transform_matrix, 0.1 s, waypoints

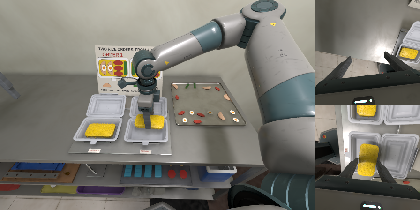R 483 -109 915, 0 -1 -100, 91 -42 1, 72. L 646 428 1053, 0 0 -100, 0 -100 0, 128. Base. Head -19 44. Camera 134 -25 1347, 68 -24 -69, -32 -95 0
right matrix: 0.422 0.907 0.002 0.483 0.907 -0.422 -0.011 -0.109 -0.009 0.006 -1.000 0.915; gripper: 0.072
left matrix: 1.000 0.001 -0.002 0.646 0.001 -1.000 0.000 0.428 -0.002 0.000 -1.000 1.053; gripper: 0.128
base: 0.000 0.000 0.000
head: -0.330 0.762

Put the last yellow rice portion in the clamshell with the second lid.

right matrix: 0.356 0.934 -0.004 0.473 0.934 -0.356 -0.006 -0.089 -0.007 -0.002 -1.000 0.901; gripper: 0.069
left matrix: 1.000 0.001 -0.001 0.646 0.001 -1.000 0.000 0.428 -0.001 0.000 -1.000 1.053
base: 0.001 0.000 0.001
head: -0.319 0.761
